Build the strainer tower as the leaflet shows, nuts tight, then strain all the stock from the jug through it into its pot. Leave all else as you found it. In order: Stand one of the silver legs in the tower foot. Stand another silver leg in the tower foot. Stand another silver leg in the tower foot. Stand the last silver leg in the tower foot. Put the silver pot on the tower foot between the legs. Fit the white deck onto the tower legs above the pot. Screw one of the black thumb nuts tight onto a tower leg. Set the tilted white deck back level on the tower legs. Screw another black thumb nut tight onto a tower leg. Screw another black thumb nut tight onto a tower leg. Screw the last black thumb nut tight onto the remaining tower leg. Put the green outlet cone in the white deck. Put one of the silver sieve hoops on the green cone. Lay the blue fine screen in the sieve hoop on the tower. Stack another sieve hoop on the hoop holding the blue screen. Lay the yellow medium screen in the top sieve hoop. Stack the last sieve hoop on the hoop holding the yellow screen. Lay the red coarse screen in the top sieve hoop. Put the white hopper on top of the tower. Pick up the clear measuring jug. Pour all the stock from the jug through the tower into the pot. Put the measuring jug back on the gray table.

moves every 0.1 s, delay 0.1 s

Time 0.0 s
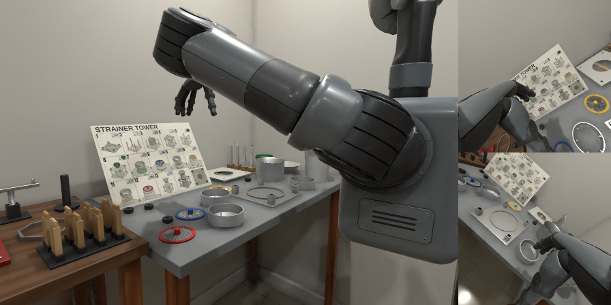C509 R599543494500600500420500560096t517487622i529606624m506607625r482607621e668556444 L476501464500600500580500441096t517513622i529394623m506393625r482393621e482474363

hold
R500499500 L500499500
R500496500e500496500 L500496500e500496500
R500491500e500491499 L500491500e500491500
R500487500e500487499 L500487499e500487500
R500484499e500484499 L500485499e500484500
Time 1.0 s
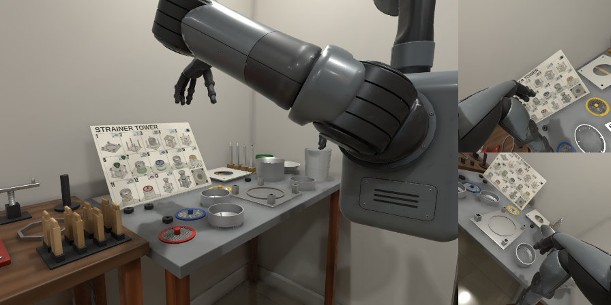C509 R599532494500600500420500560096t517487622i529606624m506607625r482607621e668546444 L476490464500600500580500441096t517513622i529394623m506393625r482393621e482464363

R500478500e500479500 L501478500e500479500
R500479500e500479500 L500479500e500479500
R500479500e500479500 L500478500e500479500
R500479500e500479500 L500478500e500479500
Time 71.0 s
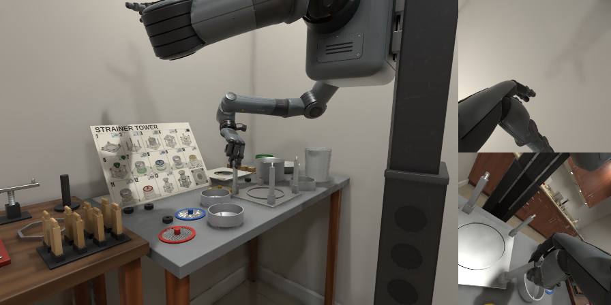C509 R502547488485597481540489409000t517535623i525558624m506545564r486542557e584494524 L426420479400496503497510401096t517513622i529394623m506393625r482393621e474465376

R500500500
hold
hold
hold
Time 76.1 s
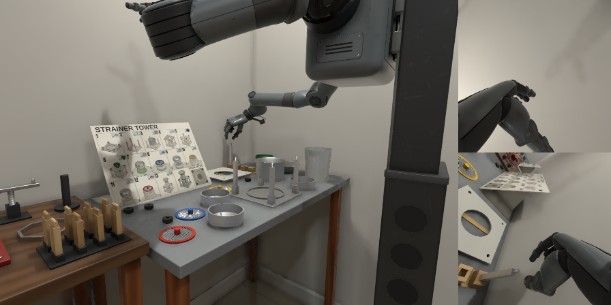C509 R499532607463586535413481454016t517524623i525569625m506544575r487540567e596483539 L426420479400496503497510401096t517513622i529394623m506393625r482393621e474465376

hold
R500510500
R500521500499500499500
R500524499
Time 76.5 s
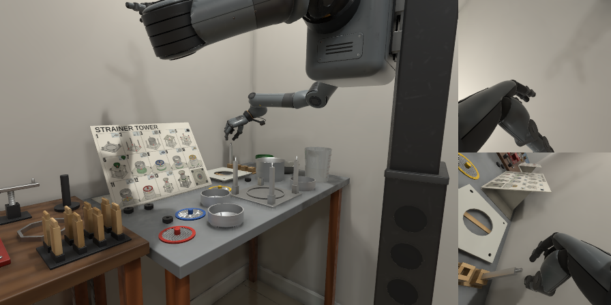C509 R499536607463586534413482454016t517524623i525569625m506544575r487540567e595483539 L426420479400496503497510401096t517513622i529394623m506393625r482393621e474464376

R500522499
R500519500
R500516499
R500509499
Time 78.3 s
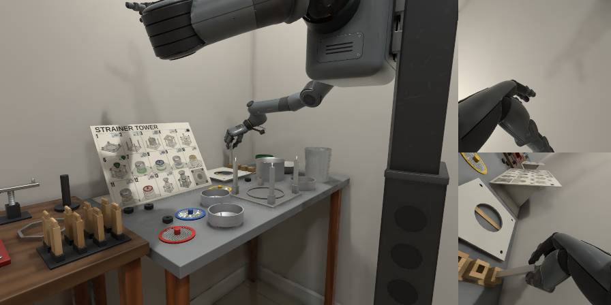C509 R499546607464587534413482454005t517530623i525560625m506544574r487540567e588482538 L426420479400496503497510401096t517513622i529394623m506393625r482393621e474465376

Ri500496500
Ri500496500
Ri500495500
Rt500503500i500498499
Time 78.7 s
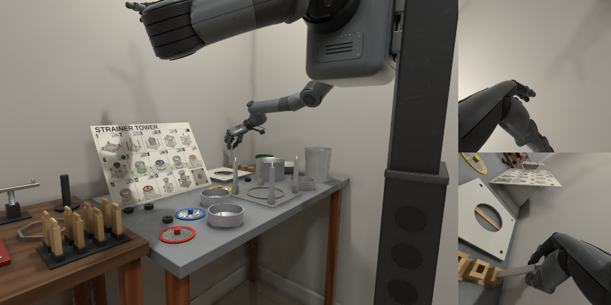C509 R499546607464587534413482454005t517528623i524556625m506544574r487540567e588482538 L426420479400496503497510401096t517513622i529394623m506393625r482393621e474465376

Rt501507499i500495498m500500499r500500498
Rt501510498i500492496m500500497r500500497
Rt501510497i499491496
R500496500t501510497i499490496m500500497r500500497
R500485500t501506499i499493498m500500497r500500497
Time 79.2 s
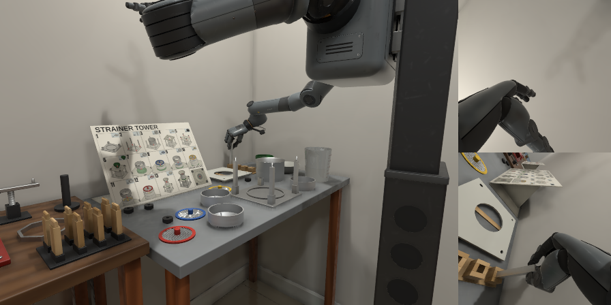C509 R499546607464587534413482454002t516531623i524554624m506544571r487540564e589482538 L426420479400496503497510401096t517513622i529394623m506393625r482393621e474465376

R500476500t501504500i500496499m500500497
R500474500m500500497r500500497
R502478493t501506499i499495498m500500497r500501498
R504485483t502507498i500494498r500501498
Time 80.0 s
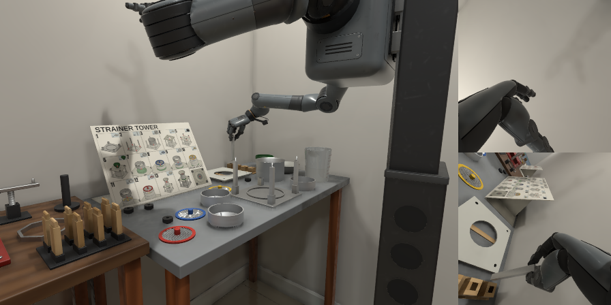C509 R502533595464587534413482454002t517531624i524554625m506544565r487542558e608489535 L426420479400496503497510401096t517513622i529394623m506393625r482393621e474465376

R514497447500499500500t502510497m500500499r500501499
R514498448
R515499448
R517499449e529511472
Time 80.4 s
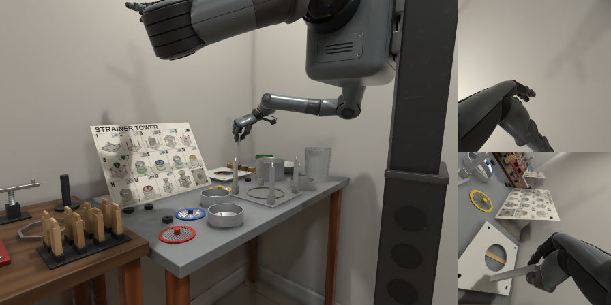C509 R510532569464587534413482454002t516532623i524554625m506545564r486543557e628496523 L426420479400496503497510401096t517513622i529394623m506393625r482393621e474465376

R518499449e527511469
R518500449
R519501448
R519501450
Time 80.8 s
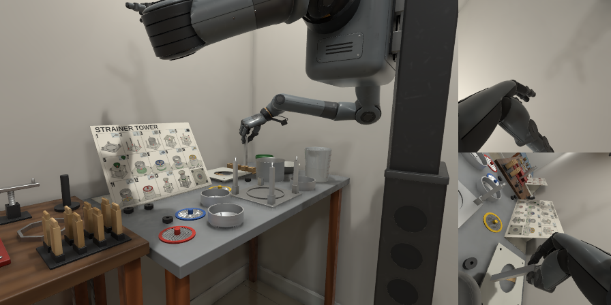C509 R517532549464587534413481454002t516532623i524554625m506545564r486543557e637500513 L426420479400496503497510401096t517513622i529394623m506393625r482393621e474465377

R519501451500499500500
R519501454e522500464
R516502463
R512503473
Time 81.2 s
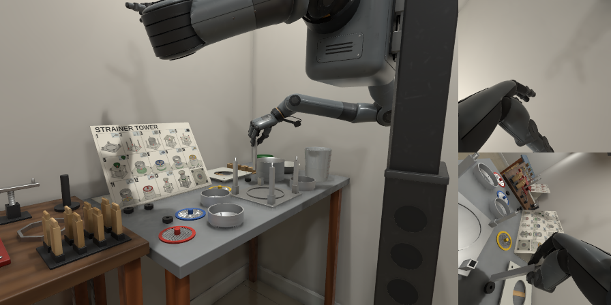C509 R526532528463587534413481454002t516532623i524554625m506545564r486543557e647500498 L426420479400496503497510401096t517513622i529394623m506393625r482393621e474464377

R508503483
hold
hold
hold
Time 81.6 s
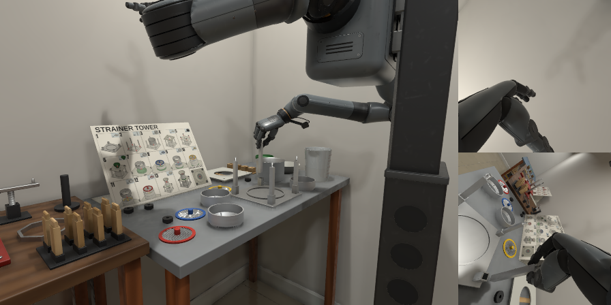C509 R529533520463587534413481454002t516532623i524554625m506545564r486543557e651499491 L426420479400496503497510401096t517513622i529394623m506393625r482393621e474464376

R500500500t503506499i499493498
Rt503503500i499496499m500500501r500500501
Rm500499502r500499502
Rt502504499m500499503
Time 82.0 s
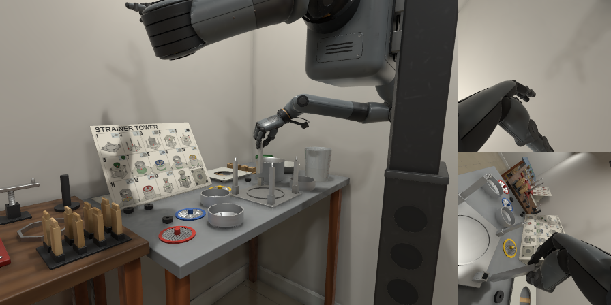C509 R529533520463587534413481454003t517531624i524555625m506545564r486543557e651499491 L426420479400496503497510401096t517513622i529394623m506393625r482393621e474464376

Rr500499502
R501501498
R502503495498502499500
R502505495497502499500
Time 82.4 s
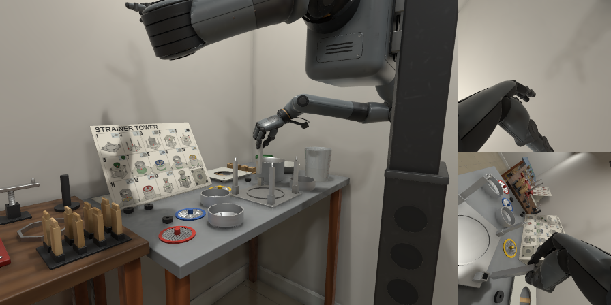C509 R529533520463587534413481454003t517530624i524555625m506544567r487542559e651499491 L426420479400496503497510401096t517513622i529394623m506393625r482393621e474464376

R501505496498501500500
R501505498499501500500
R501504500
R500502500
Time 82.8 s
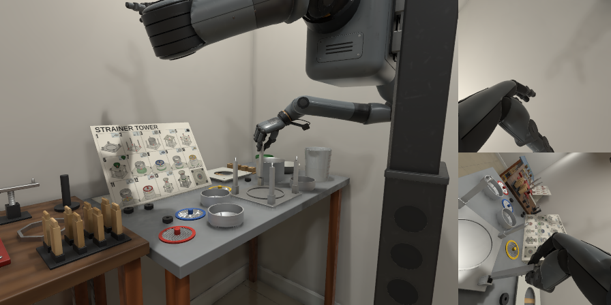C509 R530535518465588532412480457003t517530624i524555625m506544567r487542560e651500489 L426420479400496503497510401096t517513622i529394623m506393625r482393621e474464376

hold
hold
hold
hold
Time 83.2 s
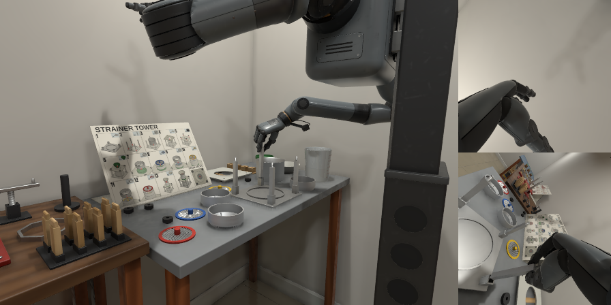C509 R530536518465588532412480457003t517530624i524555625m506544567r487542560e651500488 L426420479400496503497510401096t517513622i529394623m506393625r482393621e474464376

hold
R500500501502500499500
R500500502503500499500
hold
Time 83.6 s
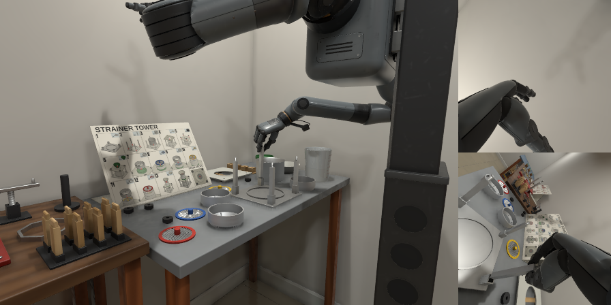C509 R530536518465588533412481457003t517530624i524555625m506544567r487542560e651500488 L426420479400496503497510401096t517513622i529394623m506393625r482393621e474464376

hold
hold
hold
hold
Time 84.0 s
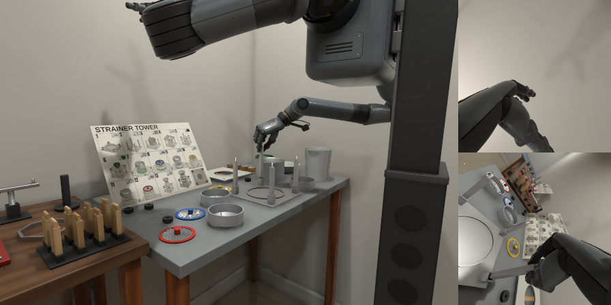C509 R530536519466588534412482456003t517530624i524555625m506544567r487542560e651500488 L426420479400496503497510401096t517513622i529394623m506393625r482393621e474464376

hold
hold
R501499500500498500500
R501499501500496500500
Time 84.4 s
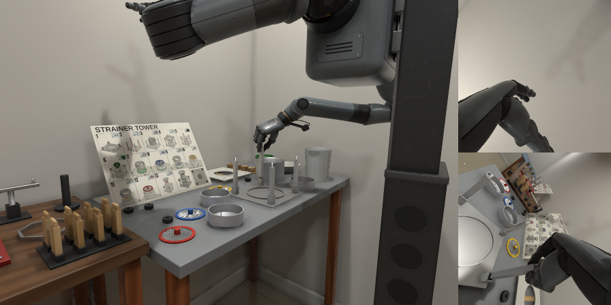C509 R530536519466588534412482456003t517530624i524555625m506544567r487542560e651500488 L426420479400496503497510401096t517513622i529394623m506393625r482393621e474464376

R500500501500494500500
R500500501500494500500
R500500502500495500500t500505499m500500501
hold
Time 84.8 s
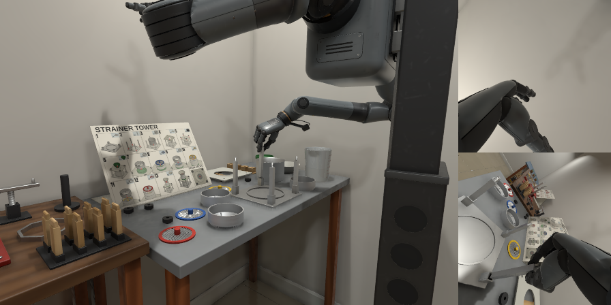C509 R530536519463588531415483450003t517530624i524555625m506544567r487542560e652498494 L426420479400496503497510401096t517513622i529394623m506393625r482393621e474464376

R500501500
R501502499
R501503499
R500503500
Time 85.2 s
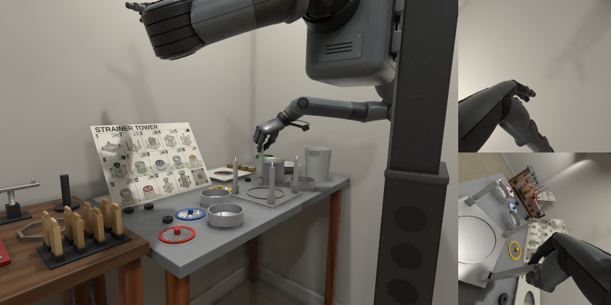C509 R530536519463588530417482448003t517530624i524555625m506544568r487542560e653497496 L426420479400496503497510401096t517513622i529394623m506393625r482393621e474464376

R500503500
R500503500
R500505500
R500506500t502506499
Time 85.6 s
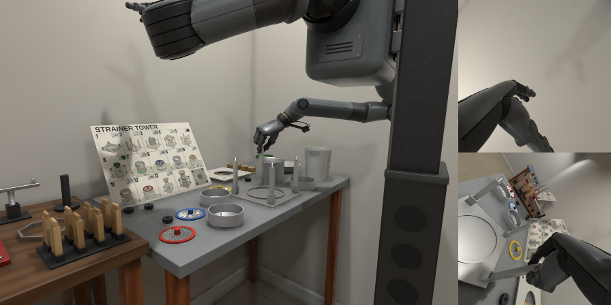C509 R530537519462587530417482448002t516531624i524555625m506544568r487542560e653498496 L426420479400496503497510401096t517513622i529394623m506393625r482393621e474464376

R501507500t502507498i499494497m500500499
R500500500t502508498i499492497m500500498r500500499
Rt502509498m500500498r500501498
Rm500501498
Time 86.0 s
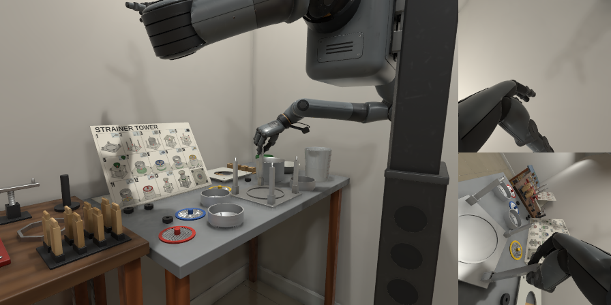C509 R530538518463588530417482448002t516531623i524554625m506544566r487542559e652498496 L426420479400496503497510401096t517513622i529394623m506393625r482393621e474464376

Rm500501498r500501498
hold
hold
R501497500t503506498i500493497
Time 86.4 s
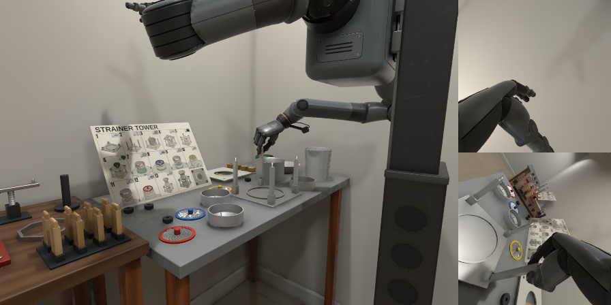C509 R530538519463588530417482448002t516532623i524555625m506545564r486543557e652498496 L426420479400496503497510401096t517513622i529394623m506393625r482393621e474464376

R501496500t502503499i499496498m500500501r500500501
R500497500m500499502r500499502
Rm500499503
Rr500499502
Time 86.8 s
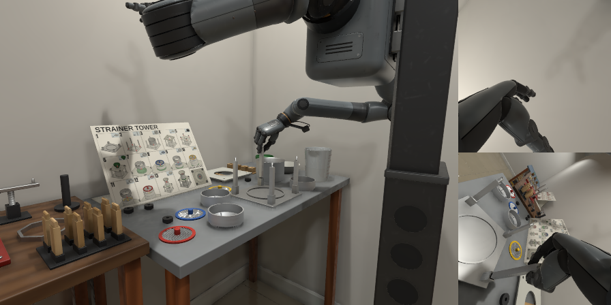C509 R530537519463588530416482448003t517531623i524555625m506545565r486543558e653497496 L426420479400496503497510401096t517513622i529394623m506393625r482393621e474464376

hold
hold
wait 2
R500500499
R499500499
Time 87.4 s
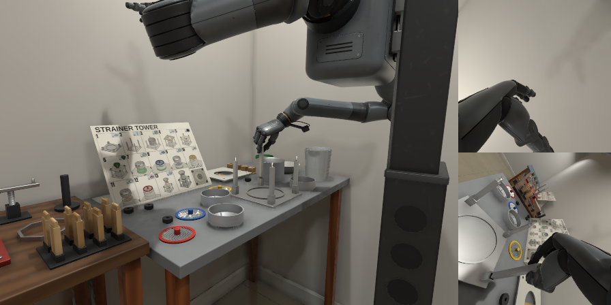C509 R530537519463588530417482448003t517531623i524555625m506544567r487542560e653497496 L426420479400496503497510401096t517513622i529394623m506393625r482393621e474464376

R499501499
R500503500
R500504500
R500504500
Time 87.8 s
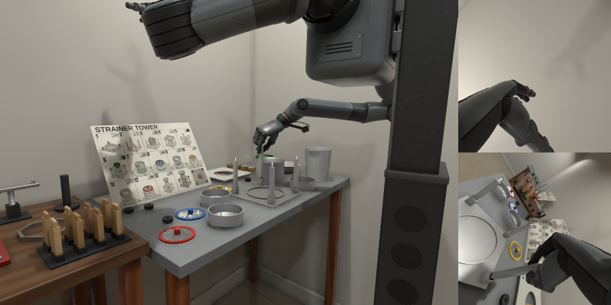C509 R530538518463588530417482448003t517531623i524555625m506544567r487542560e652498496 L426420479400496503497510401096t517513622i529394623m506393625r482393621e474464376

R500504500
R500505500
R500505499
R500505499
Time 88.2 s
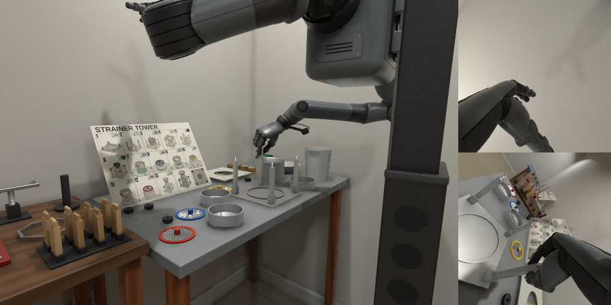C509 R530540519463588530417482448003t517531623i524555625m506544567r487542560e652498496 L426420479400496503497510401096t517513622i529394623m506393625r482393621e474464376

R501505500
R501505500
R500506500
R500506500
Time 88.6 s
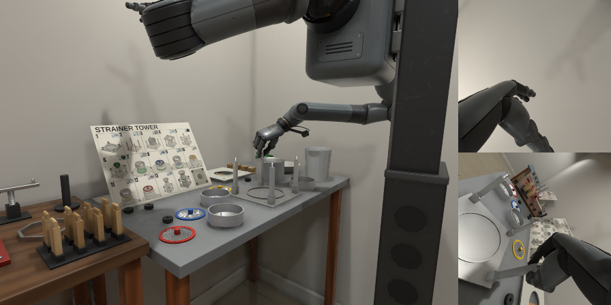C509 R530542518463588530416482448003t517531623i524555625m506544567r487542560e652498495 L426420479400496503497510401096t517513622i529394623m506393625r482393621e474464376

R500505500
R500505500
R500505500
R500506500
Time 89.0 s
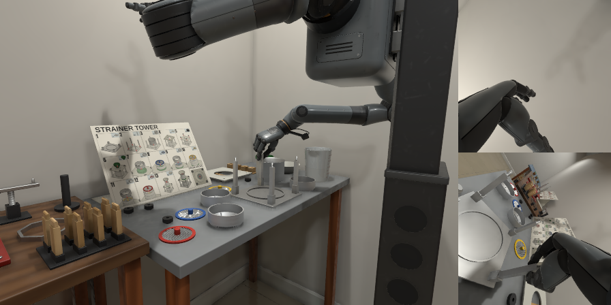C509 R530545518463588530417482448003t517531623i524555625m506544567r487542560e652498495 L426420479400496503497510401096t517513622i529394623m506393625r482393621e474464376

R500506500
R500505500
R500500500t501506498i499495498
Rt501507498i499494498r500500499
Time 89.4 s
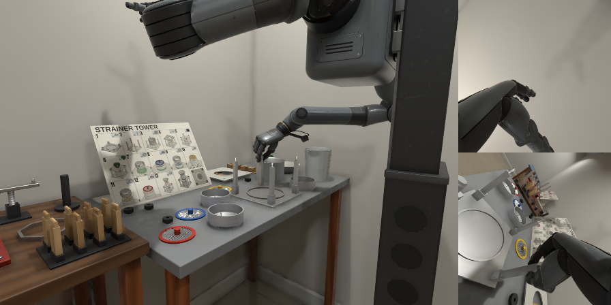C509 R529546519462587531417482448003t517531623i524555624m506544566r487542560e652498495 L426419479400496503497510401096t517513622i529394623m506393625r482393621e474464376

Rm500500499
hold
hold
hold
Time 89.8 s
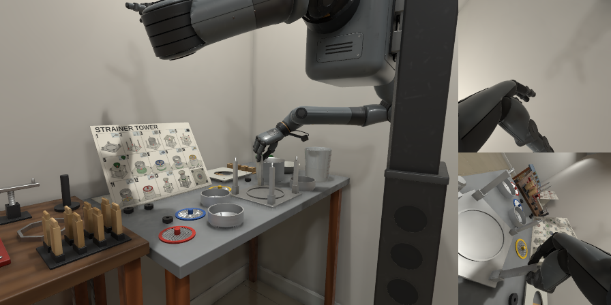C509 R529546519463588530416482448002t516531623i524554625m506544566r487542559e651498496 L426420479400496503497510401096t517513622i529394623m506393625r482393621e474464376

R501500499t502506499i500495498r500501499
Rt501502500i500498500r500500499
Rt500499500i500501500r500499500
Rt500499500i500501500r500499501
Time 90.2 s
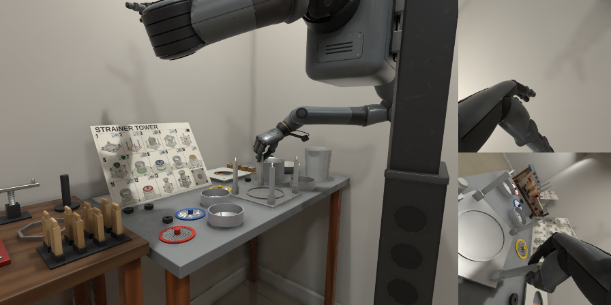C509 R530546518463588530416482448003t516531623i524555625m506544565r487542558e652498495 L426420479400496503497510401096t517513622i529394623m506393625r482393621e474464376

Rt500498500i500502500r500500501
Rt500498500i500502500
Rt500496500i500505500m500500501
Rt501495500i501510500m500501504r500499504
Rt501497500m500501506r500499505
